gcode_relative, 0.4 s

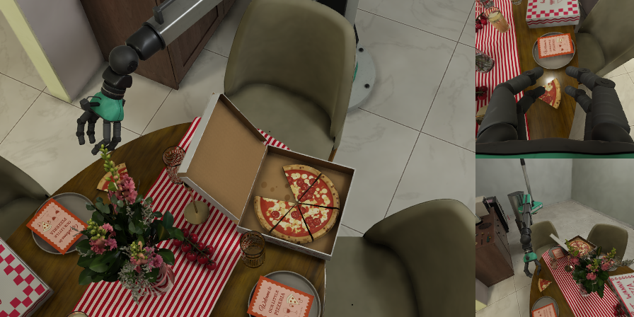R 827 -832 181, 53 -48 -70, -71 -70 -7, 34, tips 18 -25 147, 18 25 147, -18 25 147, -18 -25 147. Camera 1579 -455 1425, -47 0 -88, 8 100 -5

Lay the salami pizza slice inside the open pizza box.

G91 G1 X0.1 Y0.0 Z-39.1
